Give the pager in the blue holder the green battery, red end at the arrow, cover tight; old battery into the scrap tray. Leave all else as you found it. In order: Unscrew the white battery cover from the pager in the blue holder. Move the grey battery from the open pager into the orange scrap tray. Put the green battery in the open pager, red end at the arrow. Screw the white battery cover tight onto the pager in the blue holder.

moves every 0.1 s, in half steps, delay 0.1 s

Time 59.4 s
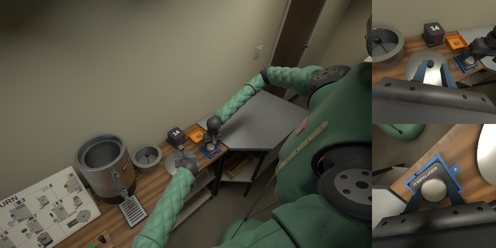C542 R543739448500600500403500475058e639639516 L497707406488557581599500514034e468644245

R501498497500558500500
R502498496500578500500e503516494
R501498497500592500500
R501498497500598500500
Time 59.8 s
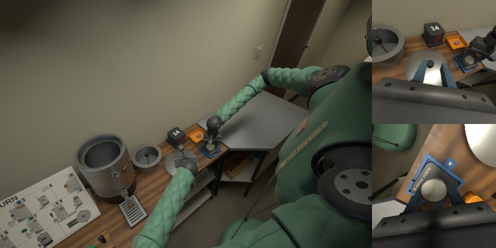C542 R543739448500600500402500522058e641642515 L497707406488557581599500514034e468644245

R502498496500598500500
R502498496500600500500
R501498497500598500500e507520492
R502498499500600500500
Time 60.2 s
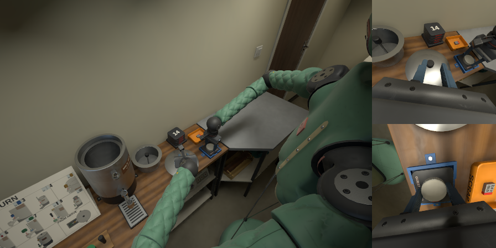C542 R543739448500600500443500582058e644646513 L497707406488557581599500514034e468644245

R502498499500600500500
R501498497500602500500
R501498497500600500500
R502496496500598500500
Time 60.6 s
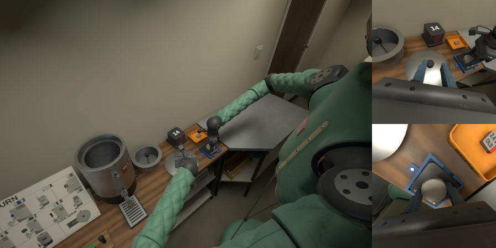C542 R543739448500600500516500599058e648651510 L497707406488557581599500514034e468644245

R502498496500600500500e506524487
R501498497500602500500
R501498497500602500500
R501498497500598500500
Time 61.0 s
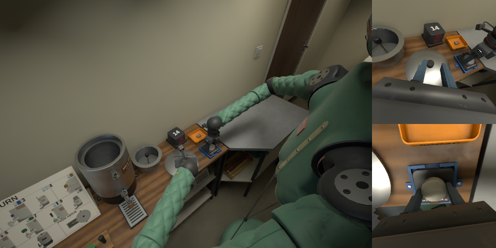C542 R543739448500600500579500561058e651657507 L497707406488557581599500514034e468644245

R501498497500592500500
R502498496500568500500
R501496497500542500500
R501496497500528500500
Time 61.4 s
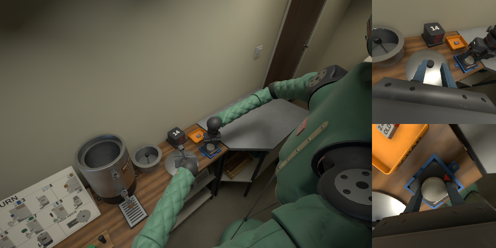C542 R543739448500600500600500506058e654661504 L497707406488557581599500514034e468644245

R501496497500526500500
R501496497500520500500
R501496497500512500500e492504498
R501496497500510500500
